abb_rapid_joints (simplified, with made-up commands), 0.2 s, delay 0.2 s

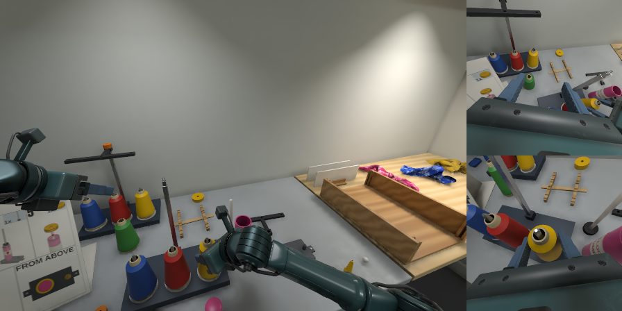R joints 42 23 -60 113 -151 68 29, 476 30 107, 54 48 -69, 67 -75 0, 53. L joints 76 77 -59 124 -112 64 38, 502 294 311, 75 -16 -64, -21 -98 1, 74. Torso joints 397. Base. Head -5 24. Camera 121 -8 559, 91 -8 -41, -9 -100 0
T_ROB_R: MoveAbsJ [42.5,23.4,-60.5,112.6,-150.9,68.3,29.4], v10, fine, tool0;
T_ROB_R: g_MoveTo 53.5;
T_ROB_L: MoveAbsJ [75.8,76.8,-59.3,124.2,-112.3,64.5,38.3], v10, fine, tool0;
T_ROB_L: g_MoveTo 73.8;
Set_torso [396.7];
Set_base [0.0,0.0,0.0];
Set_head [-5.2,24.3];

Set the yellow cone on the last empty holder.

T_ROB_R: MoveAbsJ [42.6,23.3,-60.6,112.2,-150.5,68.8,29.3], v10, fine, tool0;
T_ROB_R: g_MoveTo 74.5;
T_ROB_L: MoveAbsJ [75.9,76.8,-59.2,124.2,-112.3,64.5,38.3], v10, fine, tool0;
Set_base [-0.1,0.0,0.0];
